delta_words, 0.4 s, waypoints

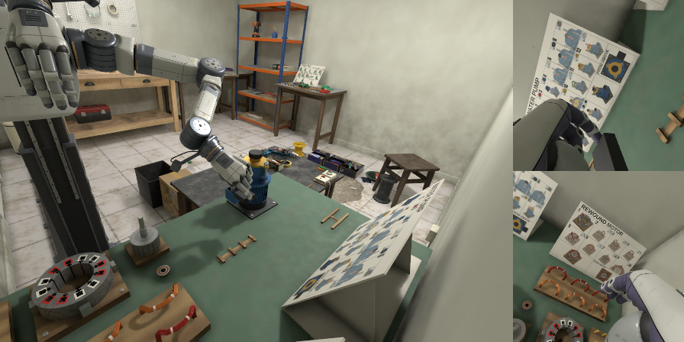R -354 108 462, 1 100 0, 59 0 -81, 96, tips 15 -12 123, 21 106 124, 4 106 125, -13 107 122, -28 104 102. L -12 394 581, 46 86 21, -62 15 77, 29, tips 16 -14 124, 17 -71 125, 6 -45 63, -10 -43 56, -22 -41 51. Base. Camera 537, 3 48 88, 100 -6 0

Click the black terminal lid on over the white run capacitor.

R right 0 tipaway 0r500500500 L left 33 up 4 away 71 tipleft 1 close 15t502470493i502527491m500500500r500501500l501501500 B500500500
